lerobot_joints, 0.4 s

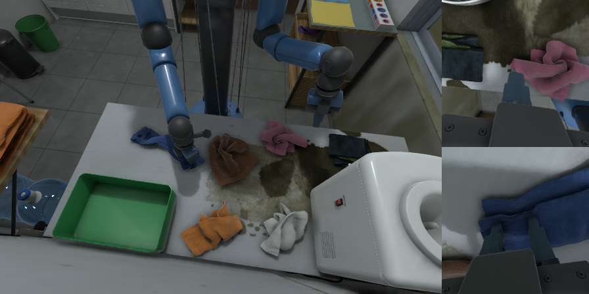R joints -25 20 57 0 -77 72, 496 -18 770, 0 1 -100, -73 -68 0, 36. L joints 35 -4 121 -2 -102 -46, 375 432 953, 18 17 -97, -15 -97 -20, 0. Torso joints 762. Base. Camera 823 145 1540, -45 -5 -89, -14 99 2
{"right_j1.pos": -25.2, "right_j2.pos": 20.0, "right_j3.pos": 57.4, "right_j4.pos": 0.4, "right_j5.pos": -77.4, "right_j6.pos": 72.3, "right_grip.pos": 38, "left_j1.pos": 34.8, "left_j2.pos": -4.4, "left_j3.pos": 120.7, "left_j4.pos": -2.4, "left_j5.pos": -101.9, "left_j6.pos": -45.5, "left_grip.pos": 0, "t1.pos": 762.4, "forward.pos": 0.0, "left.pos": 0.0, "turn_left.pos": 0.0}

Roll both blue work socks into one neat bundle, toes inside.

{"right_j1.pos": -23.2, "right_j2.pos": 14.9, "right_j3.pos": 68.8, "right_j4.pos": 0.5, "right_j5.pos": -82.8, "right_j6.pos": 68.4, "right_grip.pos": 39, "left_j1.pos": 34.7, "left_j2.pos": -4.5, "left_j3.pos": 120.8, "left_j4.pos": -2.4, "left_j5.pos": -101.9, "left_j6.pos": -45.5, "left_grip.pos": 0, "t1.pos": 762.4, "forward.pos": 0.0, "left.pos": 0.1, "turn_left.pos": 0.0}
